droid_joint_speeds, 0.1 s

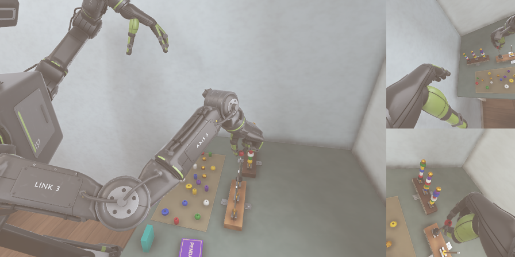R joints 70 19 -45 69 48 -78 26, 660 -109 159, -4 17 -98, 99 17 -1, 5, tips 15 32 124, 15 61 125, 7 44 69, -10 41 61, -21 40 56. L joints 137 39 -89 101 -81 96 -118, 425 142 438, 0 0 -100, -100 0 0, 96, tips 15 12 123, 21 -106 124, 4 -106 125, -13 -107 122, -28 -104 102. Torso joints 372. Base. Camera 393 -632 544, 19 86 -47, 97 -24 -4

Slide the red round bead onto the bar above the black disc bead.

[-0.08, 0.00, -0.01, 0.01, -0.03, 0.07, 0.01, 1.00, 0.000, 0.000, 0.000, 0.000, 0.000, 0.000, 0.000, 0.000, 0.000, 0.000, 0.000, 0.000, 0.000, 0.000, 0.000, 0.00, 0.00, 0.00, 0.00, 0.00, 0.00, 0.00, 0.00, 0.000, 0.000, 0.000, 0.000, 0.000, 0.000, 0.000, 0.000, 0.000, 0.000, 0.000, 0.000, 0.000, 0.000, 0.000, 0.000, 0.000, 0.000, 0.00]
